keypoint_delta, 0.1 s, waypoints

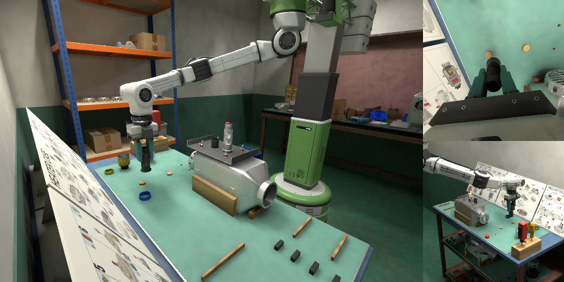R -239 284 691, -1 100 0, 74 1 67, 31. Base. Camera 407, 1 30 95, 100 -2 0

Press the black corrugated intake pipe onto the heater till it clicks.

R538450500523501520478501479 B500501500
